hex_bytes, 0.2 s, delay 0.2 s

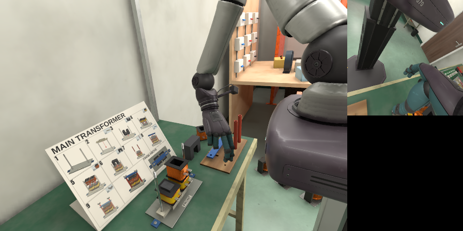R 115 377 512, -2 100 0, 21 0 -98, 83, tips 15 -3 125, 24 96 126, 7 96 125, -10 40 66, -22 39 60. Base. Camera 539, -5 42 91, 99 12 0

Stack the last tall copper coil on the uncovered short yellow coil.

7316388567FE813C7321D800800800800800800800800800800800800800800800800800800
